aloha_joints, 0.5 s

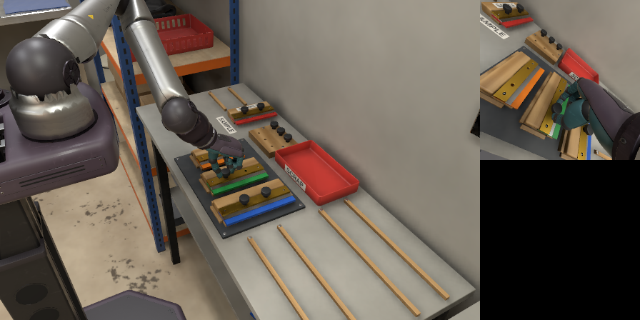R joints -52 83 -52 134 156 64 -108, 406 -7 905, 0 0 -100, 100 0 0, 10, tips 14 28 125, 16 63 125, 6 45 69, -10 41 62, -22 41 56. Torso joints 838. Base. Camera 76 -731 1552, 36 71 -61, 89 -46 0
[-0.911, 1.454, -0.907, 2.343, 2.721, 1.110, -1.879, 0.11, 0.014, 0.028, 0.125, 0.016, 0.063, 0.125, 0.006, 0.045, 0.069, -0.010, 0.041, 0.062, -0.022, 0.041, 0.056, 0.838, 0.000, 0.000, 0.000]

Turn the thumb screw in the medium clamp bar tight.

[-0.912, 1.453, -0.907, 2.343, 2.720, 1.109, -1.878, 0.17, 0.007, 0.026, 0.125, 0.023, 0.067, 0.125, 0.006, 0.045, 0.068, -0.010, 0.041, 0.063, -0.022, 0.041, 0.056, 0.838, 0.000, 0.000, 0.000]
